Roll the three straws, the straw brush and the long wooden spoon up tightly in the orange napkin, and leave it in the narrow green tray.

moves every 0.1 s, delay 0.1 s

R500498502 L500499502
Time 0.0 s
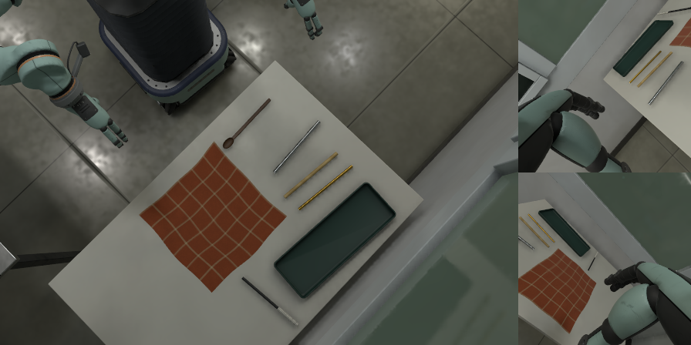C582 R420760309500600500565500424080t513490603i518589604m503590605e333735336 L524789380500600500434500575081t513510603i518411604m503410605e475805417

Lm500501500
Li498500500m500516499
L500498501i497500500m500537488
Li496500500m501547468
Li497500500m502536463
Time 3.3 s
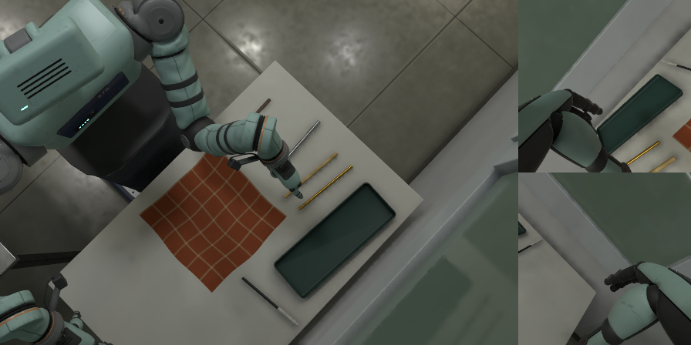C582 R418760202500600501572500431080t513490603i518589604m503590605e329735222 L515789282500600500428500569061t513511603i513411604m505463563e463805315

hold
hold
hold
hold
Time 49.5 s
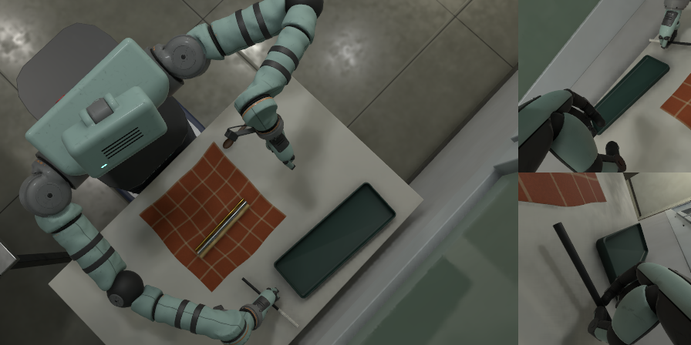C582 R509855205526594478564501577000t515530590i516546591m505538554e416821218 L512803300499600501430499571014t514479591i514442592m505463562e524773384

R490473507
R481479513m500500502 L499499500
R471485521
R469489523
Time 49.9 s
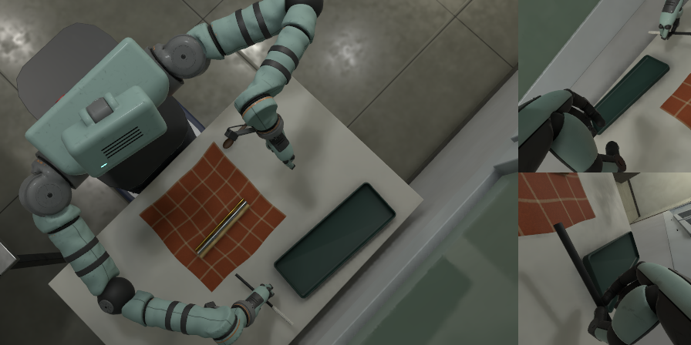C582 R503845210526594477564501577000t515530590i516546591m505537556e411819214 L512803300499600501430499571014t514479591i514442592m505463562e524773385

R474492519t500503499i500497498
R483496512i501497498
R493498505i501496498m500500499
R498499501
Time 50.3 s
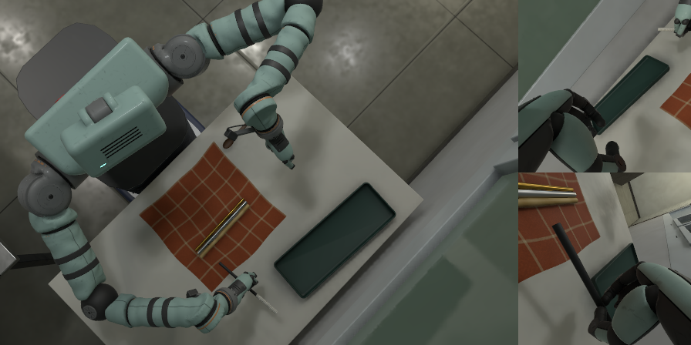C582 R494842217526594477564501577000t515530590i516546591m505537557e400822210 L512803300499600501430499571014t514479591i514442592m505463562e524773385

Rt500502500i500498499
hold
Rm500500501
hold
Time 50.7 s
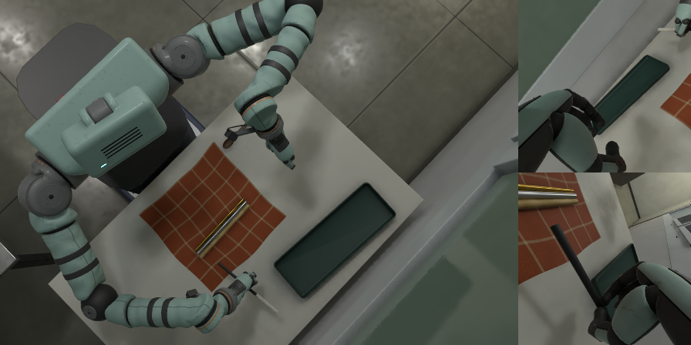C582 R494842217526594478564501577000t514529591i516546591m505537556e400822210 L512803300499600501430499571014t514479591i514442592m505463562e524773385

R500499500
hold
hold
hold
R499496500 L498496501
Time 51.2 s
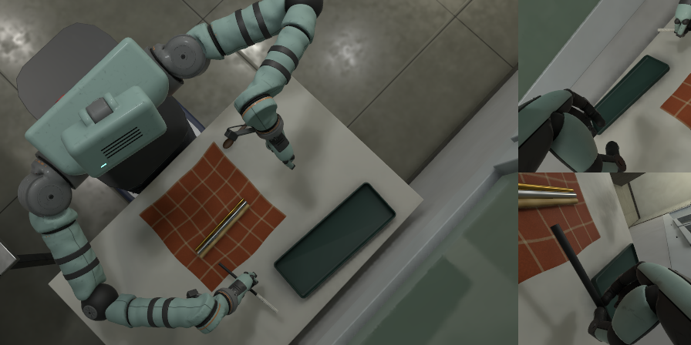C582 R494842217526594478564501577000t514529591i516546591m505537556e400822210 L512803300499600501430499571014t514479591i514442592m505463562e524773385

R499491500e500489501 L498491501499500499500e499494500
R498484501499500499500e499480503 L498485501e497486501
R498478502e499475508 L497480502e496480501
R498476502e500472510 L497477502e496478501
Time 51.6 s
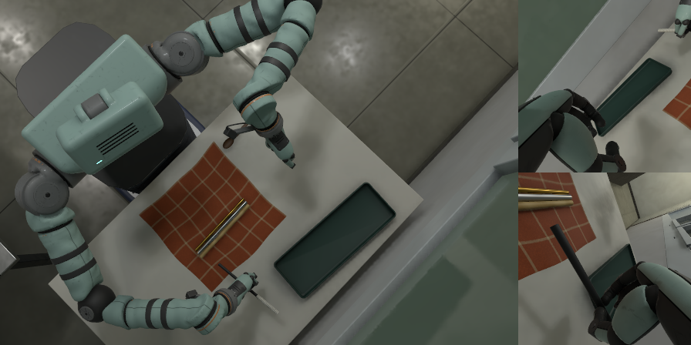C582 R494836217527594477564501577000t514529591i516546591m505537556e400814211 L512797300500600500430501571014t514479591i514442592m505463562e522767386

R499473501e501469510 L498473501e496476500
R499473500e501471510 L499473500e496477499
R499477500e501474510 L500477500e496479500
R499481500e501477511 L499481500e496480500
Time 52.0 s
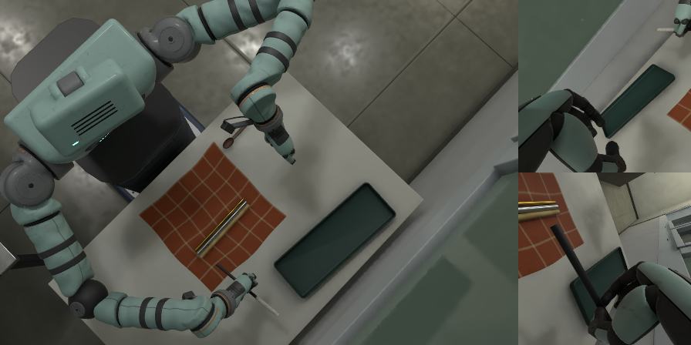C582 R494825217527594477564501577000t514529591i516546591m505537556e399803214 L512787300500600500430500571014t514479591i514442592m505463562e520759387

R499480500e502477511 L499481500e496480500
R499480501e502477511 L499480500e497481500
R498480500e502476511 L499479500e497481500
R499479500e502475511 L499479500e496480500
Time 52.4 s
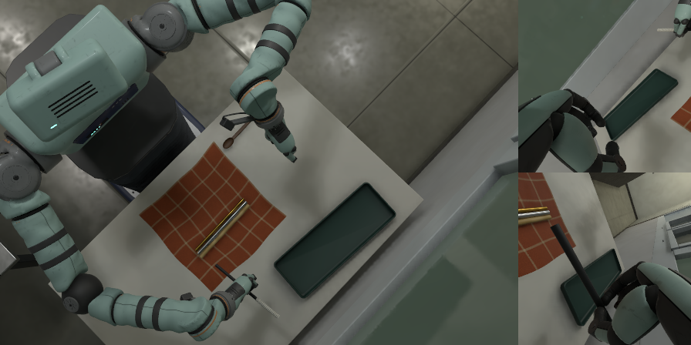C582 R494817217527594477564501577000t514529591i516546591m505537556e399792218 L512779300500600500430500571014t514479591i514442592m505463562e518749388

R499480501e503476511 L499480500e496480500
R499481501e503477511 L499480500e497481500
R499480500e504477511 L499479500e497481499
R499480500e504477511 L499480500e497481499
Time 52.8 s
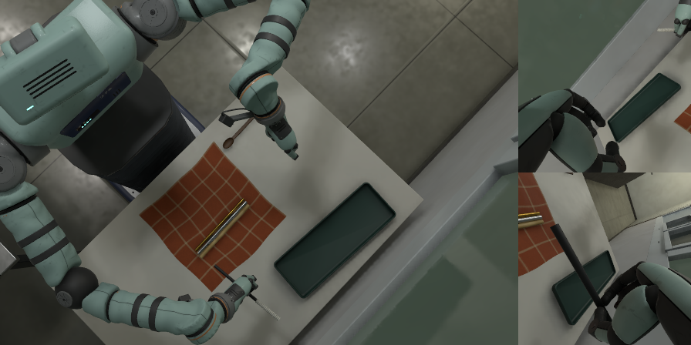C582 R494809217527594477564501577000t514529591i516546591m505537556e400781222 L512770300500600500430500571014t514479591i514442592m505463562e516740388

R499480501e504477511 L499481500e497482500
R499481500e504477511 L499482500e497482499
R499482500e505478511 L499482500e497482499
R498482500e505478511 L499481500e497482499
